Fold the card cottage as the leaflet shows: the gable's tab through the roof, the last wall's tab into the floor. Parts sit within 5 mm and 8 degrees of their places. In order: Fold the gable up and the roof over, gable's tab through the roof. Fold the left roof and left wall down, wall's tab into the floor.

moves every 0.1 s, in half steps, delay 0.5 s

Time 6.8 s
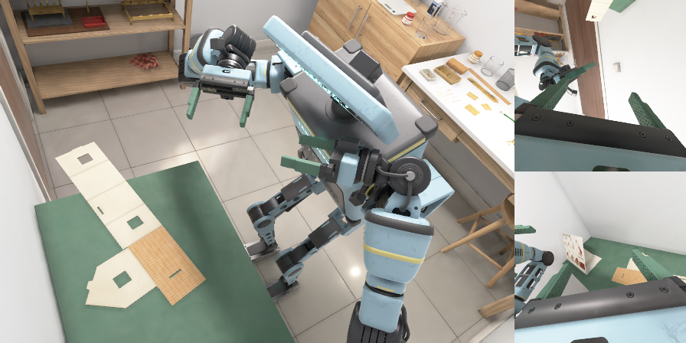C551 R507642392486529405404521520110e487684486 L545625365412530537455468417110e594665293

hold
B500499500
B501496501
B502492503
B503488504
B504484506
B506481507
B507477508
B507474509
B508471510
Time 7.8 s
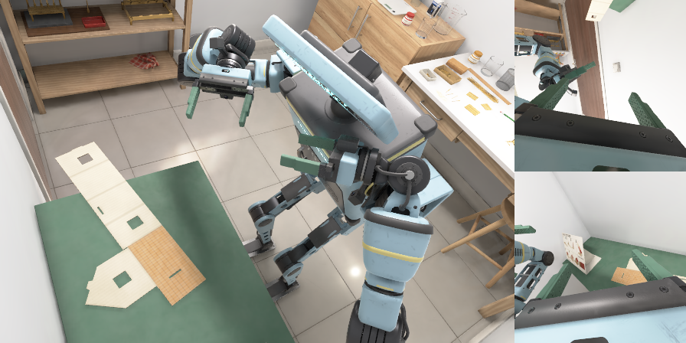C551 R506642393487529405404521519110e485684488 L544625367412530536455468417110e593665295

B509469511
B509467511
B510465512
B510463513
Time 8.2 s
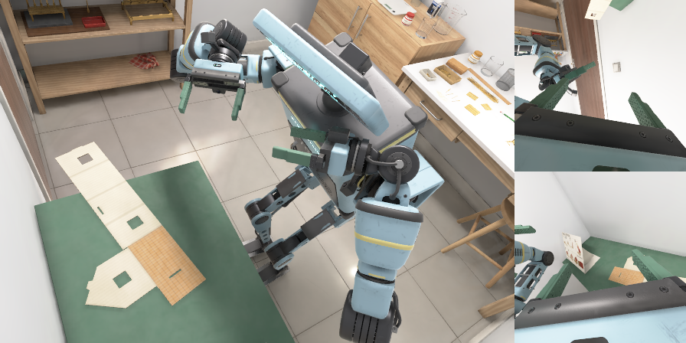C551 R500642397489529405404521517110e477684492 L539625371411530534457468416110e590665302

B510462513
B511462513
B511461513
B511461514
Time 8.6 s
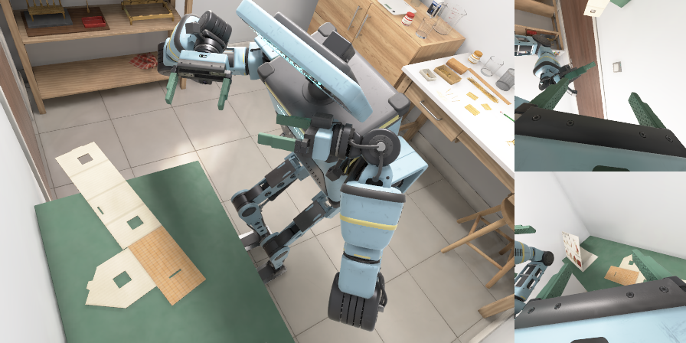C551 R491642403492529405403521514110e465684498 L531625379410530531460468414110e584665311

B511462514
B511463513
B510464512
B509466512
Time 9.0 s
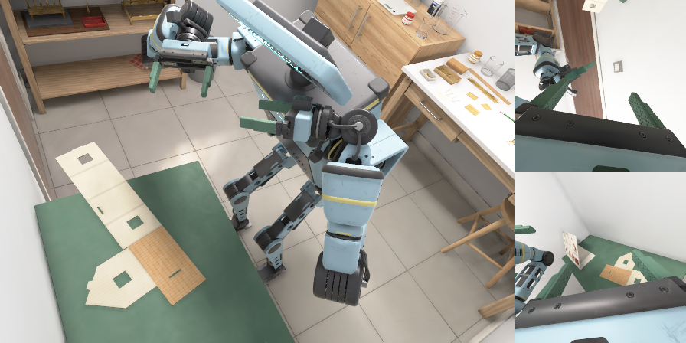C551 R481642411496529404403521510110e450684504 L521625389409530528463467413110e577665322

B509468511
B508470510
B507473509
B507476508
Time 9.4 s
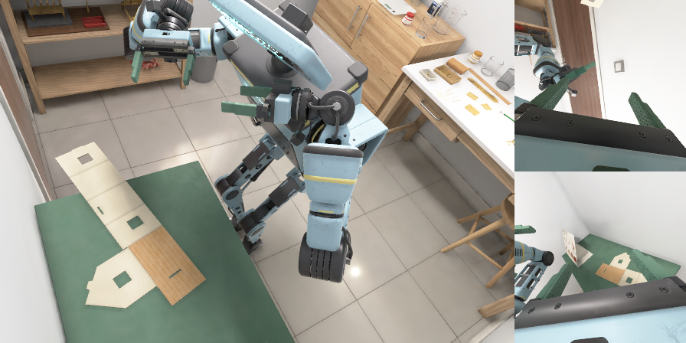C551 R469642418500529404402521506110e436684509 L510625398408530524467468411110e569665333

B506479507
B505483506
B504487505
B502491504
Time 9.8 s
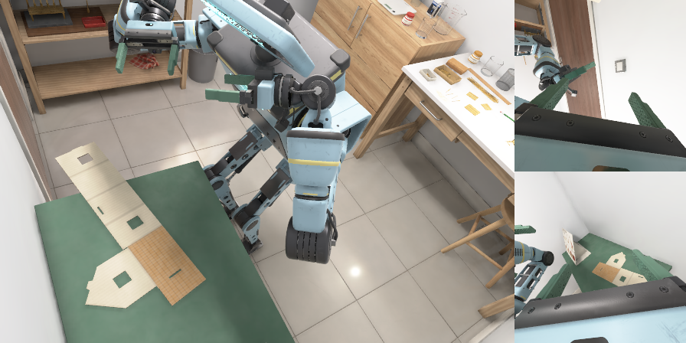C551 R461642423503529404402521503110e424684514 L502625404407530521469468411110e563665341

B501494502
hold
hold
hold
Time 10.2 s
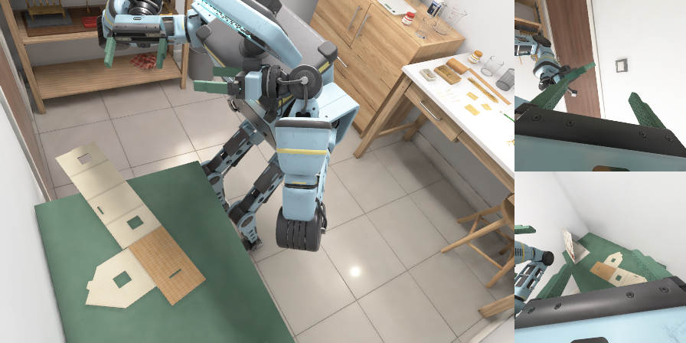C551 R454642427505528404402521501110e417684516 L496625408406530519471468410110e559665346

hold
hold
R500516503501496502500 L494508489508492497500
R498536504504492505500 L489518476515484493500
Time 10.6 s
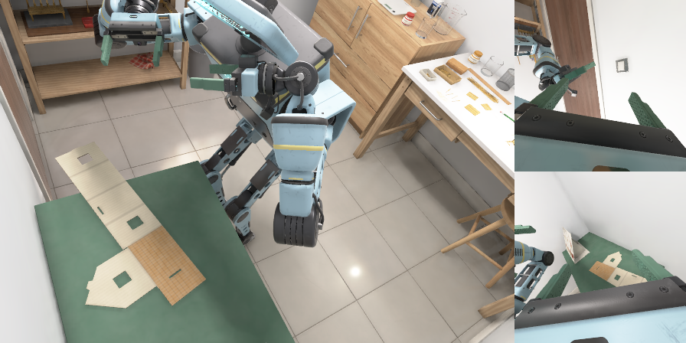C551 R453642427505528404402521501110e416684516 L496625409406530519472468410110e559665347

R498558507505488509500 L485528461523474490500
R497574510506486511500 L481536449530466487500
R496580511507484512500 L478540446533462487500
R496580511509484511500 L478540446534460489500
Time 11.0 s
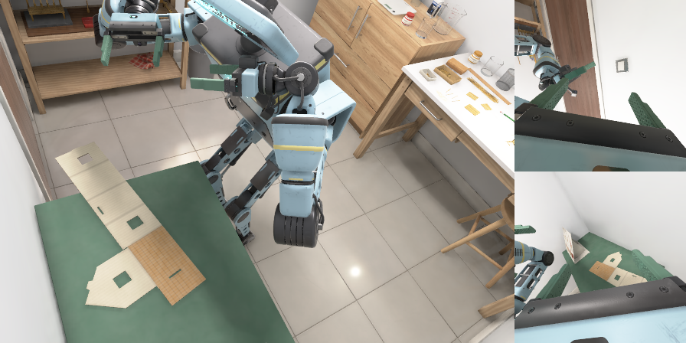C551 R454643427506529404402520500110e416685517 L495625408406530517473470409110e559665347

R496580511507486510500 L480542445534460489500
R495580514506486508500 L480542442535460490500
R495580514505486506500 L480544442534460492500
R495580514504488505500 L482546443534460492500
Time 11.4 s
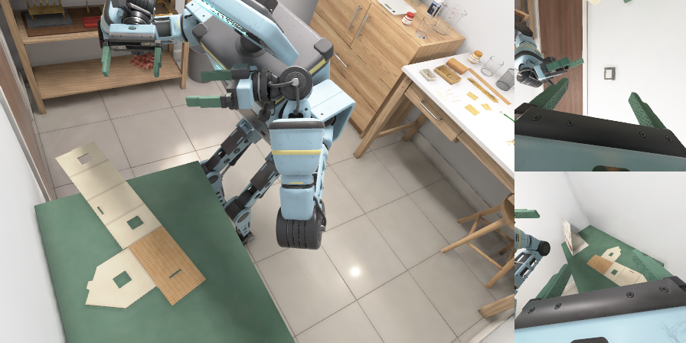C551 R453655429512533406401514492110e418694526 L492632400407536505490488401110e562668347

R495580514501490504500 L481546446534460494500
R495578514500492503500 L481546446532460496500
R497576515500494503500 L480548447532462496500
R495576516498496501500 L481552449532462496500e506514501
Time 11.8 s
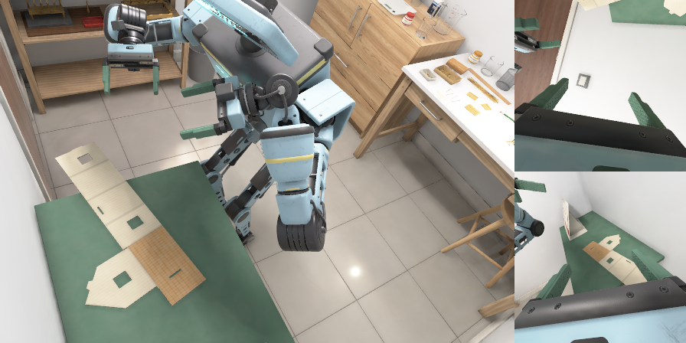C551 R452672432520539410402508482110e423703537 L487641387411544488520513403110e563671347

R495576516496496501500 L481554449533460497500e510506500
R496574518494496499500 L482554448533458497500e506508501
R496576518494496499500 L481558446532456496500
R496576518493498500500e533506550 L480562447530456497500
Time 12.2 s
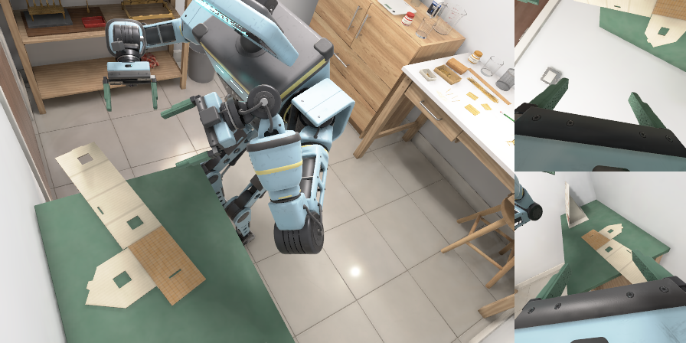C551 R452689435526540412403506475110e430709548 L483651376419553475547534419110e563676347

R496578521494498502500e531506544 L478564449530458497500
R496576521494496502500e531508537 L479564450529458498464
R496570518494496502500 L481566452529456498500
R498564517494496502500 L482566453528456496500
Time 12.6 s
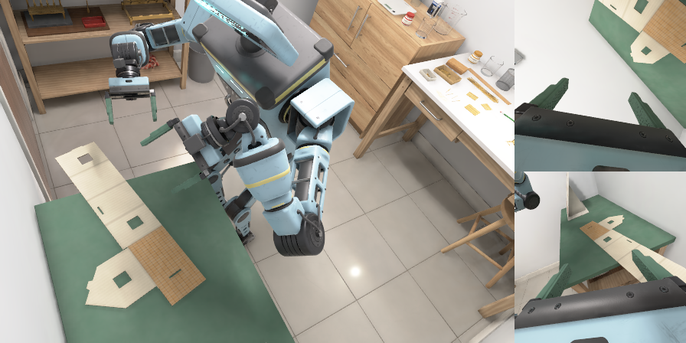C551 R451705438528537411404505471110e438714560 L479662364430562466569549447110e563679347

R499554516 L482568453528456496500
R498544514496498501500 L481572456526456498500
R497532510 L483572458526454498500
R499522506 L483570458525454496500
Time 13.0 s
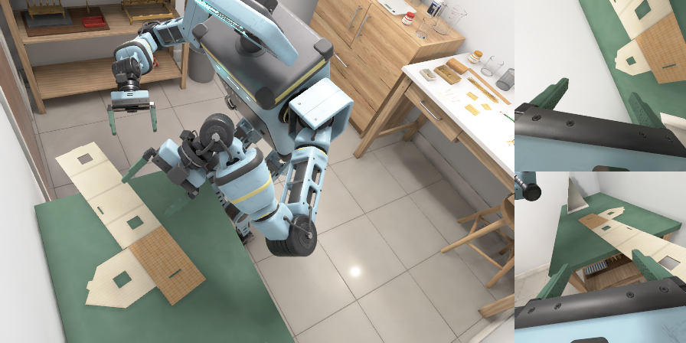C551 R451721443530532410405502469110e445715568 L474676354444573461582555484101e559685350

R500510503 L484568459525454496500e473516514
R500504500500498500500 L485570461523454497500e475514514
R500500500 L488568461523454497500
R500498500500500500500 L488566464523456497500
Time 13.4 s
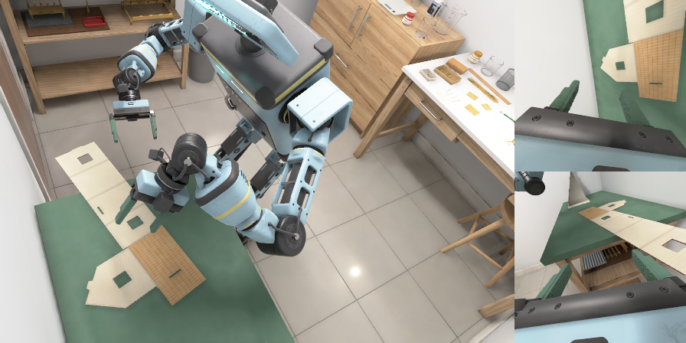C551 R450732446532529410406500467110e450718571 L470692344459582460582552523074e554691353

R500500500 L488564469524456499500
L490560470524454499500
L491558472523452497500
L492554473522452499500
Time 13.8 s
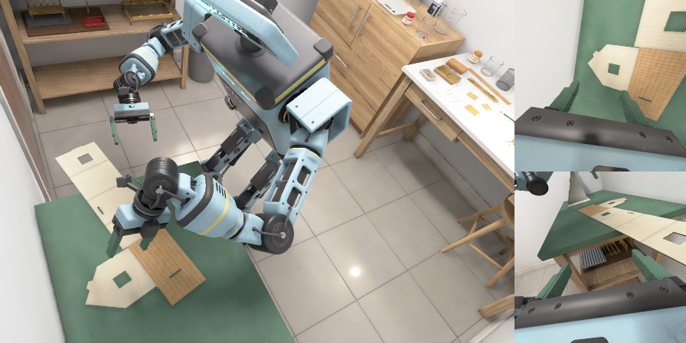C551 R450734446532529410406500466110e450718570 L467707335475590465569542559074e547694356

L494546479520456500500
L495538484520460500500
L496530488516466501500
L495524491513474500500
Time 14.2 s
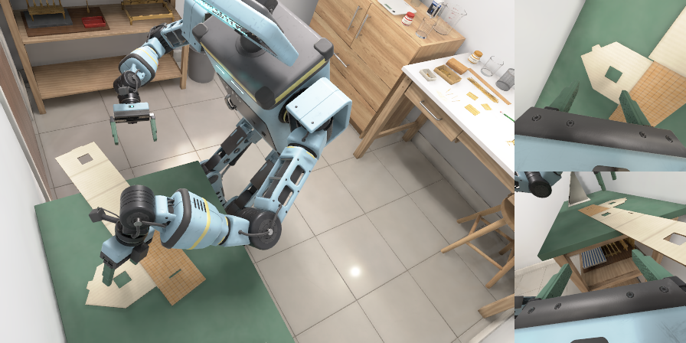C551 R450734446532529410406500467110e450718571 L465721329487596477545526585074e539696361

L498516494508482501500
L499508496506486501500
L500506497503492500500
hold
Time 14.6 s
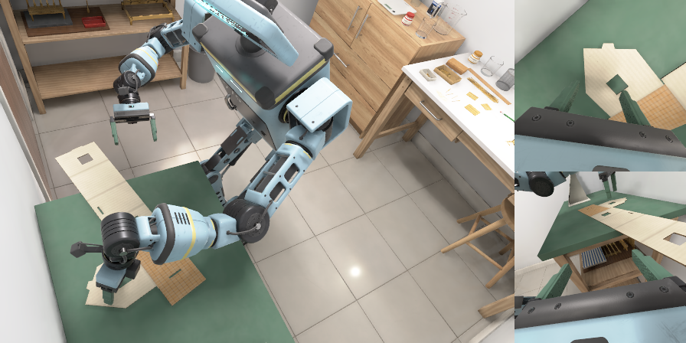C551 R450734446532529410406500467110e450718571 L463730325494599490516511598074e533694364

hold
hold
R498498497 L500498497500500500500
R492498493500498500500 L502498493500498500500
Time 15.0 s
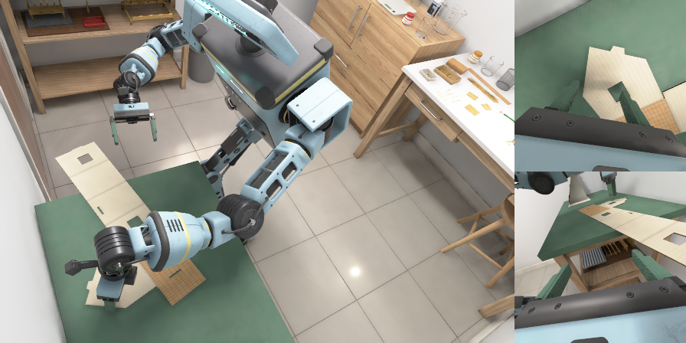C551 R450734446532529410406500467110e450718571 L463734323495600495502505600074e531693365

R491498492 L502496493
R494498492500498500500 L502496493500498500500
hold
hold
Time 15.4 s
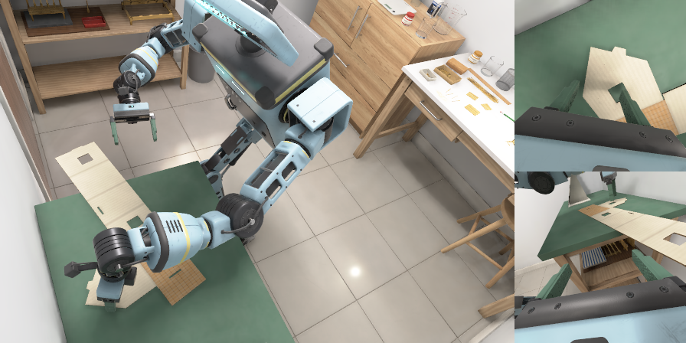C551 R450734446532529410406500467110e450718570 L463734323495600495502505600074e530693365

R500500500
hold
L500502500
L500514500505500496500
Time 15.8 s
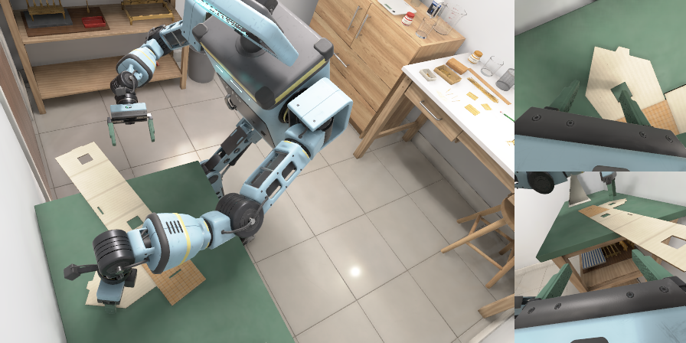C551 R449733445533529410406500465110e449719568 L463733322495600495501505600074e530692365

L502524499507500492500
L500524500507500492500
L500522500
L500512500502500499500
L500508500502500499500
hold
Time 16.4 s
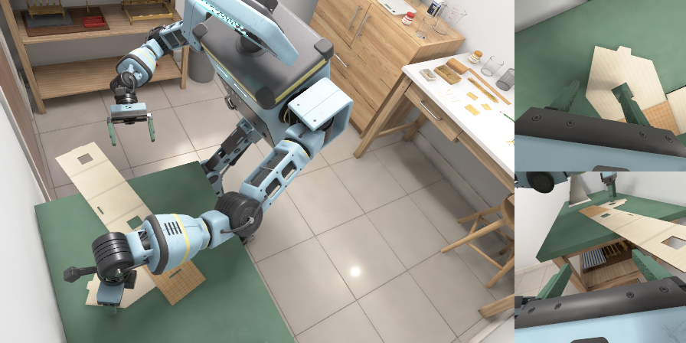C551 R449733445533529410406500465110e449719568 L463736322498600498501502600074e528690366

hold
hold
L500506500499500498469
hold
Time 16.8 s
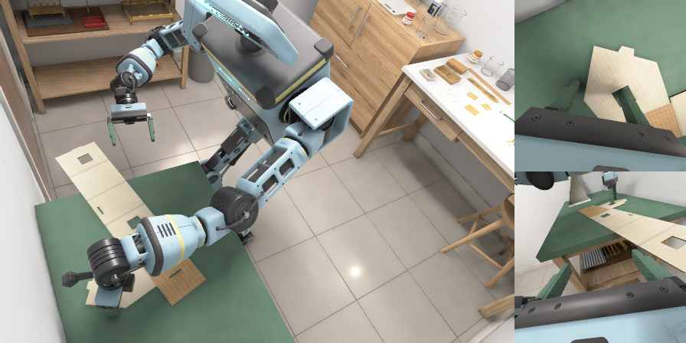C551 R449733445533529410406500465110e449719568 L463738322500600500501500600074e526688367

L500506497
hold
hold
hold
hold
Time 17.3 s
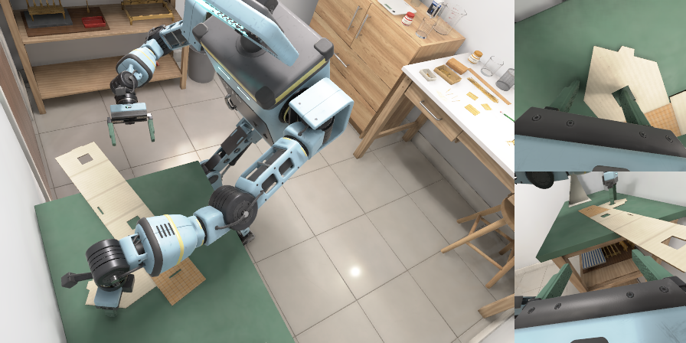C551 R449733445533529410406500465110e449719568 L463738323500600501501499600057e525688367

hold
L500494500490500510500
L498480501482500516500e564552478
L501472504477500523500
L502470509474502525500
L505472509474500528500
